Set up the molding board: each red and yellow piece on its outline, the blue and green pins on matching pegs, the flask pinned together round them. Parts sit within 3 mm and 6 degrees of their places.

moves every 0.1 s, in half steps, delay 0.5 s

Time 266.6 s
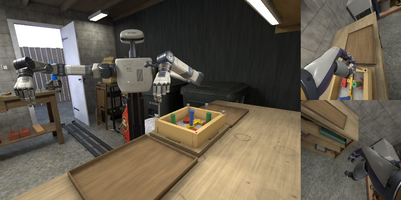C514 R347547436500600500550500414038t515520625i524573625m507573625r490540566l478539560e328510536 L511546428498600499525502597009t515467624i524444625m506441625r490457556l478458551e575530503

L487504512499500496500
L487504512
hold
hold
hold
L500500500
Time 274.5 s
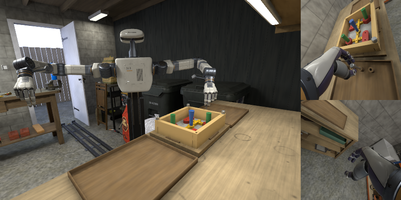C514 R347547436500600500550500414038t515520625i524573625m507573625r490540566l478539560e328509536 L592571487500600500524500597019t515473624i524438626m506438626r490460566l478461560e605505589

Lt501487496i499504498m499505497l501500497
Lt501491498i499504499r500500497l501500497
Lr500500497
Li499505498m500505498r500500497l500500498
L500500500r500500497l500500498
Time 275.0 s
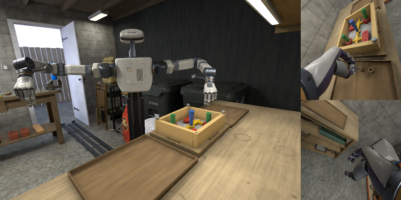C514 R347547436500600500550500414038t515520625i524573625m507573625r490540566l478539560e328509536 L592571487500600500524500597012t515470625i524444626m507442626r490460566l479461560e605505589

Lt501491497r500500497l500500498
L500492500t501490497r500499497l500499498
L500478500l500499498
L500452500
L500424500r500499499l500499499
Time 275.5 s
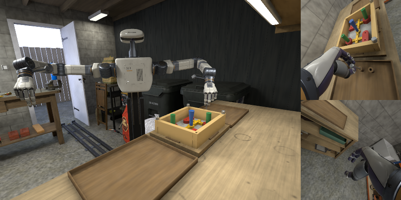C514 R347547436500600500550500414038t515520625i524573625m507573625r490540566l478539560e328509536 L592571487500600500524500597010t515469624i524444625m506443625r490460561l479461555e605505589

L495404491t501489497i499505498l500499499
L489396476t501488496i499506498m500506497r499499499l500499499
L477412450r499499499l500499499
L465440423
L457472402m500506498r500498499
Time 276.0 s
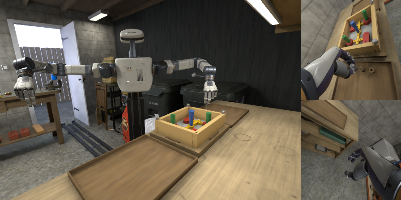C514 R347547436500600500550500414038t515520625i524573625m507573625r490540566l478539560e328509536 L592566487500600500524500597010t515468624i524444625m506443625r490460558l479460552e605505590

L454490393
L452498391e490560367
L450500394
L451500396
L450502394
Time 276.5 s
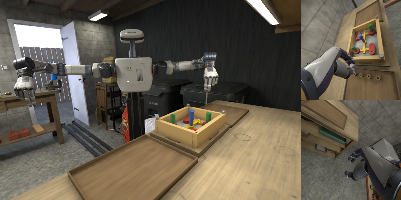C514 R347547436500600500550500414038t515520625i524573625m507573625r490540566l478539560e328509536 L588544478500600500524500597010t515468624i524444625m506443625r490458556l478458551e608512580

L450500392498500501500
L450500394
L452500393
L453502395498502499500
L453500395e436482410
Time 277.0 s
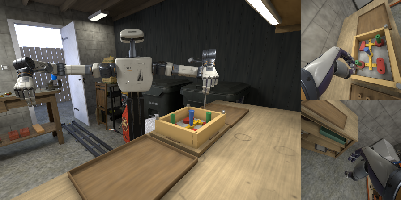C514 R347547436500600500550501414038t515520625i524573625m507573625r490540566l478539560e328509536 L576543451499600500524500597010t515468624i524444625m506442626r490457556l478458551e604526546

L452502393
L456502398
L457504404
L467508424
L480514452
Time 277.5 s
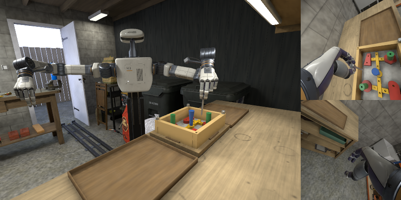C514 R347547436500600500550501414038t515520625i524573625m507573625r490540566l478539560e328509536 L563543423499600500525500597010t515468624i524444625m506442626r490457556l478458551e591528518

L493514477
hold
L502502499498500501500
hold
hold
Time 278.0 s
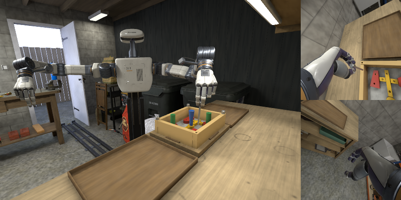C514 R347547436500600500550501414038t515520625i524573625m507573625r490540566l478539560e328509536 L552544399499600500526500597010t515468624i524444625m506442626r490457556l478458551e571522498

L497500497498500501500
L493500492
L488502487496500499500
L484502482495500497500
L483504484495500497500
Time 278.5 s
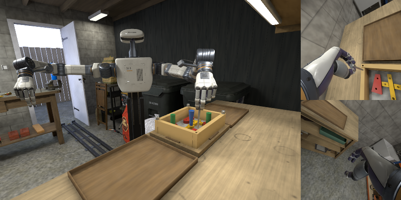C514 R347547436500600500550500414038t515520625i524573625m507573625r490540566l478539560e328509536 L551546396499600499525501597010t515468624i524444625m506442626r490457556l478458551e568522497

L488502487
hold
L499498498
hold
Lt501489497i498506498m499507496
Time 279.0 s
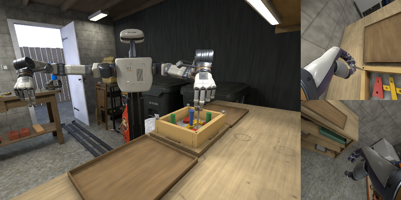C514 R347547436500600500550500414038t515520625i524573625m507573625r490540566l478539560e328509536 L549547393499600497525503597010t515468624i524444625m506442626r490457556l478458551e567522495

hold
L498502501
L498506501
L500510500
L502512499
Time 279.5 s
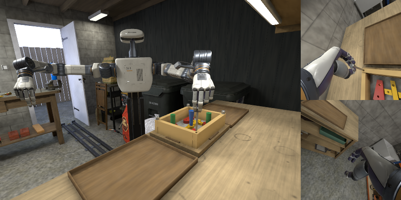C514 R347547436500600500550500414038t515520625i524573625m507573625r490540566l478539560e328509536 L547547392500600495525504597010t515468624i524444625m506442626r490457556l478458551e565522495

L500512500
L501512502
L500500500
hold
L501500498500500500500m500505498
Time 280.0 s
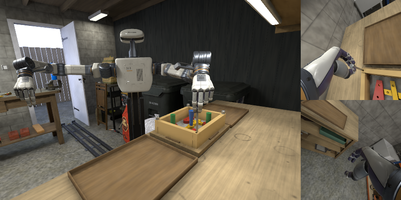C514 R347547436500600500550500414038t515520625i524573625m507573625r490540566l478539560e328509536 L547548391500600495525504597010t515468624i524444625m506443625r490457556l478458551e565523495

hold
hold
hold
hold
L500498500
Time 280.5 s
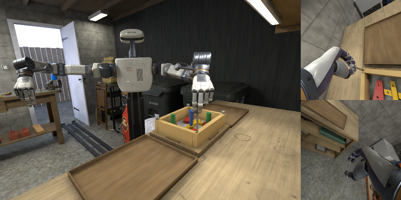C514 R347547436500600500550500414038t515520625i524573625m507573625r490540566l478539560e328509536 L547549391500600495525505597010t516468624i524444625m506443625r490457556l478458551e565523495

L501494502
L500494500
L501496496
L501500496
L501504498
L500508500
